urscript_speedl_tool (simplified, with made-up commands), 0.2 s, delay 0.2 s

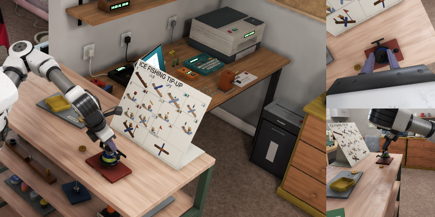R -51 1061 1350, 38 88 29, 60 0 -80, 35. Camera 1959, 7 55 83, 99 -13 0

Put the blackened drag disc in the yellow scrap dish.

speedl(in_tool([0.016, -0.193, -0.013, 0.03, 0.00, -0.05]), a=5)
rq_move(187)
